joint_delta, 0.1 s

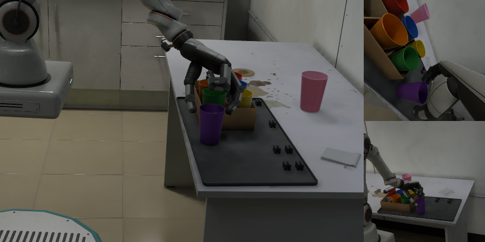R joints -9 17 129 -111 34 76, 605 -49 112, 5 -56 -83, 100 10 0, 83, tips 21 14 176, 34 119 178, 9 119 178, -14 57 94, -30 55 85. Torso joints 472. Camera 452 -1637 739, 4 92 -39, 100 -2 6

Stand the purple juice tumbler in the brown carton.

R500507501483502518501t500500500i500500500m500500500r500500500l500500500
